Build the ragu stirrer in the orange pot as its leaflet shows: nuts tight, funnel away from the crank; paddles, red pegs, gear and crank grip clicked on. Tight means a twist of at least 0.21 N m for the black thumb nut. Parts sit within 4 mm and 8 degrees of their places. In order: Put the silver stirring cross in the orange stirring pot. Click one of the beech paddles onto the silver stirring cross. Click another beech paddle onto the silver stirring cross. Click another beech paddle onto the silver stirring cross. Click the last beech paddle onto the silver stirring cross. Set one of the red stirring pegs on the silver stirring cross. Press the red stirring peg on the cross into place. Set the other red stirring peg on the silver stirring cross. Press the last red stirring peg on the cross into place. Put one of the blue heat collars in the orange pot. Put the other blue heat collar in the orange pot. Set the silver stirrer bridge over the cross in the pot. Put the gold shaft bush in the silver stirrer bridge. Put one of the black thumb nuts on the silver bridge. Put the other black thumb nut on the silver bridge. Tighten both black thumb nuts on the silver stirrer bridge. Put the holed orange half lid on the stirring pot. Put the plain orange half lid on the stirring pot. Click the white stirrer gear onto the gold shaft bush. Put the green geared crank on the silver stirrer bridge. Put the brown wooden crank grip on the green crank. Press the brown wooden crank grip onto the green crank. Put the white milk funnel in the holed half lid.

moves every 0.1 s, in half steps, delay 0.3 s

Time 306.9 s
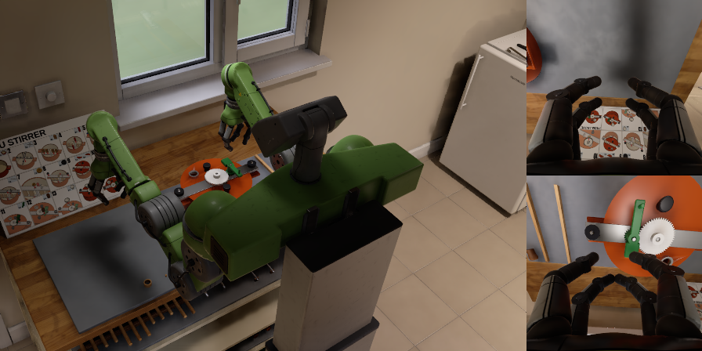C541 R491783619500600501424501436042t519471647i518529647m482507645r482493645e535749561 L405791558500600500420500440037t518526647i518474647m482473647r482526647e452754502

R412486423499506502500
R438488442499506502500
R463492465
R487494484
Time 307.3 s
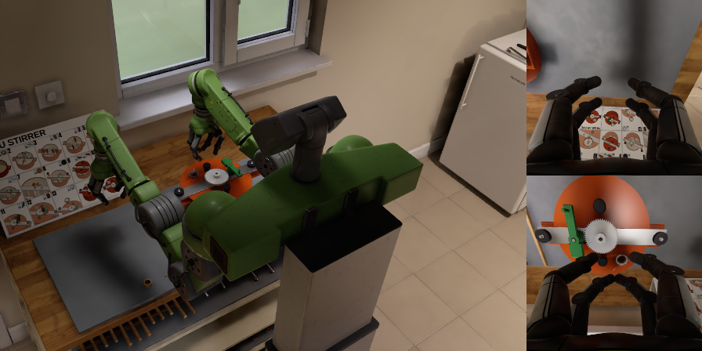C541 R468780600500600501420501440042t519471647i518529647m482507645r482493645e524746553 L405791558500600500420500440037t518526647i518474647m482473647r482526647e452754502

R499496494
hold
R504500501500500500500
hold
